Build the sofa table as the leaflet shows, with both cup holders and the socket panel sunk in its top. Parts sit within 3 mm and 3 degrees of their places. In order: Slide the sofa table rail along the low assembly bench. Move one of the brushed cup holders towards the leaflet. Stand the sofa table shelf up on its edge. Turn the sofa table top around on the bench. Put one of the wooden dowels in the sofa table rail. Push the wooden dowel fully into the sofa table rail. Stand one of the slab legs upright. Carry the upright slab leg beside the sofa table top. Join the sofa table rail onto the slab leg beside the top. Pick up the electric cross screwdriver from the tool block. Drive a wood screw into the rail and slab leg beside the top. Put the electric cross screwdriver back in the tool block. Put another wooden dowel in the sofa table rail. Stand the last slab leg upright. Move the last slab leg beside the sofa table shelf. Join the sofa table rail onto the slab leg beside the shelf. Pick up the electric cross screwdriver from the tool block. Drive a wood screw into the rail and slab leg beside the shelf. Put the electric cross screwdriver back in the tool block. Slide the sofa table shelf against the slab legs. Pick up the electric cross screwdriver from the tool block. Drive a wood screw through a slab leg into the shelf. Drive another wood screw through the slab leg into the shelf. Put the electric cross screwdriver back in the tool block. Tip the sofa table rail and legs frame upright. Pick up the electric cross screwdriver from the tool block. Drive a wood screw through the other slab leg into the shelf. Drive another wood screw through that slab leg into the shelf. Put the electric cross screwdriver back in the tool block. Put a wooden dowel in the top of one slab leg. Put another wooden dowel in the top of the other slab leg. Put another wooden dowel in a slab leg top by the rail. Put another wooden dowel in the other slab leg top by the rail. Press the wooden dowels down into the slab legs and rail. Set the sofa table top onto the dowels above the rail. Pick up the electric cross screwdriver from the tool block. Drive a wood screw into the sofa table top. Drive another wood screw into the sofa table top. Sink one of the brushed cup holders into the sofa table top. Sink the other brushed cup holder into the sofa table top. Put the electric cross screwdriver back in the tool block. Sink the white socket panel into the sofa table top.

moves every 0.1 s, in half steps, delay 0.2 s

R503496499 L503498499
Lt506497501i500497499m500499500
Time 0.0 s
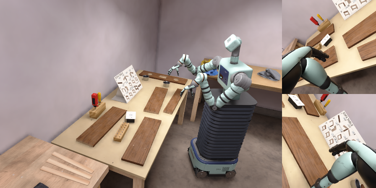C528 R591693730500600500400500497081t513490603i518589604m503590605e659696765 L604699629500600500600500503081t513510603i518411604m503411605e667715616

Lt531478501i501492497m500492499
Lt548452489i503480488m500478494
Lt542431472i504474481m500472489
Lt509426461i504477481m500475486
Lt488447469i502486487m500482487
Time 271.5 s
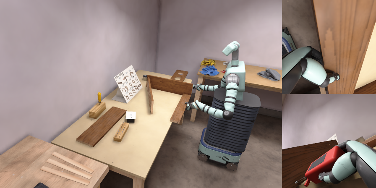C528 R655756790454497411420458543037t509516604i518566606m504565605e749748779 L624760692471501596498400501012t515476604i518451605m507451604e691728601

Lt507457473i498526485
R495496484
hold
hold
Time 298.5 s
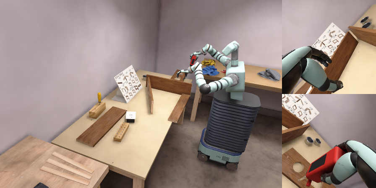C528 R654672795481598508410479538036t504517604i518565606m505566606e728663834 L604689702476597510589526462048t513491604i518431605m504430605e638677617

B505535514
B507541517
B508548519
B508554521
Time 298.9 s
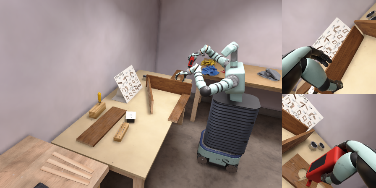C528 R645672781480598507409479536036t503517604i518565606m505566606e717663823 L597689687476597509590526465048t513491604i518431605m504430605e635677603

B508558523
L502498494500500500500 B509562525
B510565526
Rt502523493 B510567527
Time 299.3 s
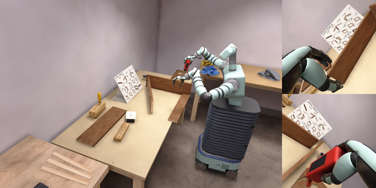C528 R627672754480598506407479530036t503517604i518565606m505567606e697663801 L586690657475597508592526470048t513491604i518431605m504430605e629677576

B510567527
B510567527
L504494499 B509567527
B509565526
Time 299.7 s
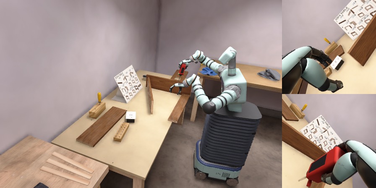C528 R608672718480598505405479522036t502517603i518565606m505567606e674663770 L574690618475597506594526478048t513491604i518431605m504430605e624677541

B509562525
B509558523
Rt505523494 B508553521
B507547519
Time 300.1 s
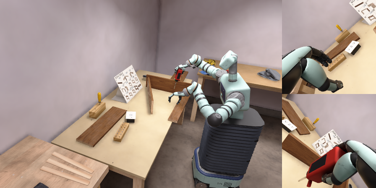C528 R594672685479598503403479515036t502517603i518564606m505567606e653663739 L568690583474597504595526485048t513491604i518431605m504430605e622677505

B507541516
B506534514
B504527511
B503519507
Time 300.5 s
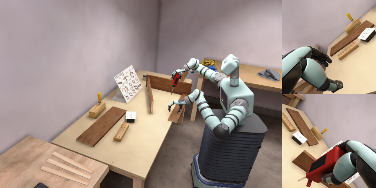C528 R582672652479598502403479508036t503517603i518564606m505567606e640663714 L563690548474597502596526492048t513491604i518431605m504430605e622677480

B502511504
B501505502
B504503502
B510506504
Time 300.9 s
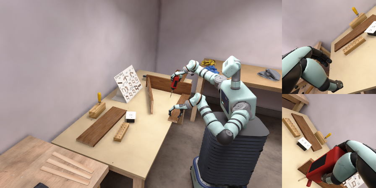C528 R578672640479598502402479506036t503517603i518564606m505567606e635663704 L562690536474597502596526494048t513491604i518431605m504430605e623677469

B517510507
B523515510
B529519512
B534522514
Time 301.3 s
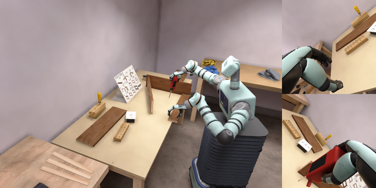C528 R574672637479598501402479504036t503517603i518564606m505567606e628663700 L559689533474596501596526495048t513491604i518431605m504430605e620677465

B539526516
B543529518
B547532520
B551534522
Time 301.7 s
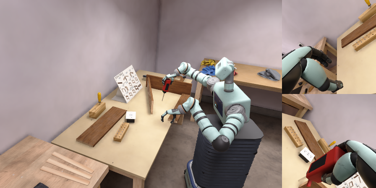C528 R555672622479598500402479500036t503517603i518564606m505567606e608663688 L545689517474597500597526500048t513491604i518431605m504430605e610677452

B554536523
B556537524
B557538524
B557539524
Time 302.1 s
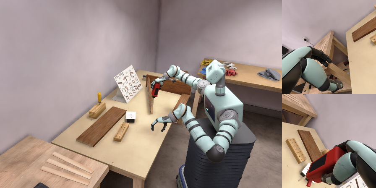C528 R530672598479598498402479494036t503517603i518564606m505567606e578663667 L527690493474597498596526506048t513491604i518431605m504430605e596677433

B557539524
B557539524
B555537524
B553536523
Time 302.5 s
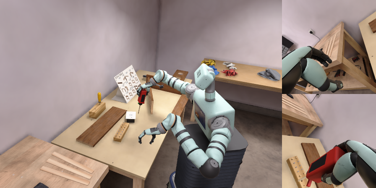C528 R503672569479598497403479486036t503517603i518564606m505567606e546663641 L508690463474597496596526513048t513491604i518431605m504430605e581677409

B550534521
B547531520
B543528518
B538526516
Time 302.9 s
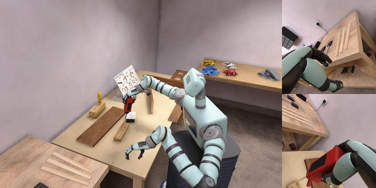C528 R480672539480598496404479479036t503517603i518564606m505567606e517663615 L492690434475597495595526520048t513491604i518431605m504430605e569677386

Rt505523494m500485495 B533522514
B528518512
B522515509
B516511507
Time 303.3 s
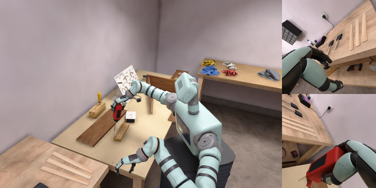C528 R464672517480598495406479474036t503517603i518564606m505567606e498663595 L482690413475597493593526525048t513491604i518431605m504430605e562677368

B510506504
hold
hold
hold
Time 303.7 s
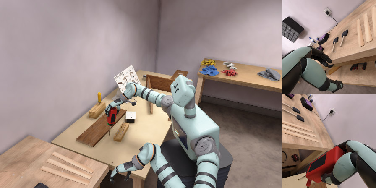C528 R458672507480598494406479472036t504517603i518564606m506566606e490662586 L478690403475597493593526527048t513491604i518431605m504430605e559677361

hold
hold
hold
hold
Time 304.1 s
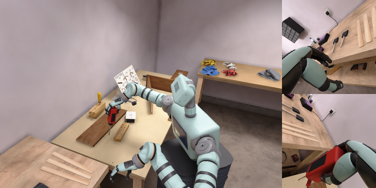C528 R458672508480598494406479472036t504517603i518564606m506566606e490663586 L478689404475597492593526527048t513491604i518431605m504430605e558677361

hold
hold
B502496500
B506488500
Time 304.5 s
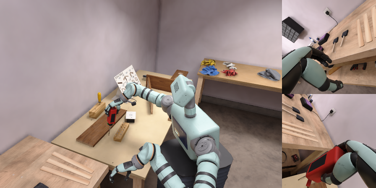C528 R458672507480598494406479472036t504517603i518564606m506566606e490663586 L478690404475597493593526527048t513491604i518431605m504430605e558677361

B508482500
B506485500
hold
hold
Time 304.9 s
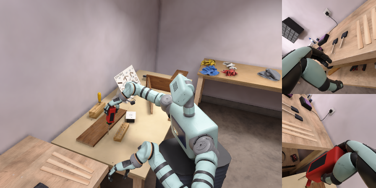C528 R455672510480598494406479472036t504517603i518564606m506566606e486663590 L475690407475597493593526527048t513491604i518431605m504430605e555677365

hold
hold
hold
hold
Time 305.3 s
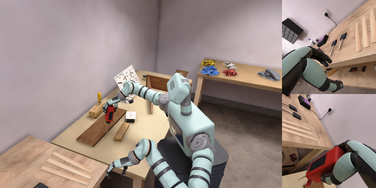C528 R454672512480598494406479472036t504517603i518564606m506566606e485662591 L474689409475597493593526527048t513491604i518431605m504430605e554677366

hold
hold
hold
hold
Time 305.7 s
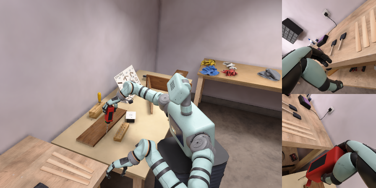C528 R453672513480598494406479472036t504517603i518564606m506566606e485663591 L473690410475597492593526527048t513491604i518431605m504430605e554677366

R499498510500502500500
R493500523500504500500
R485504539500506500500
R480506555499510497500
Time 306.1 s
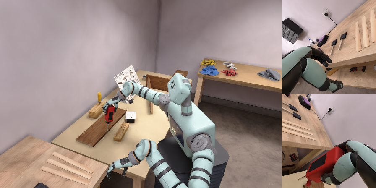C528 R453672513480598494406479473036t504517603i518564606m506566606e486663592 L474690409475597493593526527048t513491604i518431605m504430605e554677366

R473510571499514497500
R467512584501516498500e544516552
R465514589501516498500
R464516591501516498500
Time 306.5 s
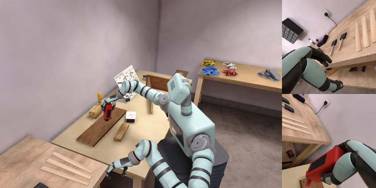C528 R448675525481598495404480480036t504517603i518564606m506566606e493664601 L474690409475597493593526527048t513491604i518431605m504430605e554677366

R464516591499518497500
R464514591499518497500
R464514591501518498500
R464516591501518498500e532496519
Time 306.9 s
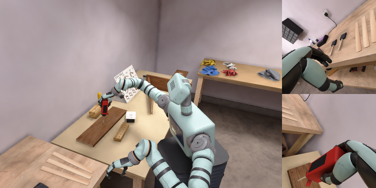C528 R440680545483598496402483492036t504517603i518564606m506566606e505664611 L474690409475597493593526527048t513491604i518431605m504430605e554677366

R462516591501518498500
R464516593501516496500
R464516591499516497500
R464514591499518497500
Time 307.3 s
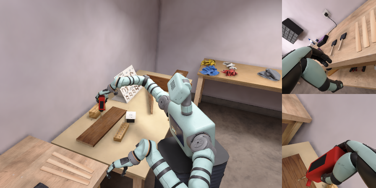C528 R430684566485599498401485506036t504517603i518564606m506566606e513662616 L474689409475597493593526527048t513491604i518431605m504430605e554677366

R466514592501518498500
R466516592501518498500
R464516591501518498500
R465516589501518498500
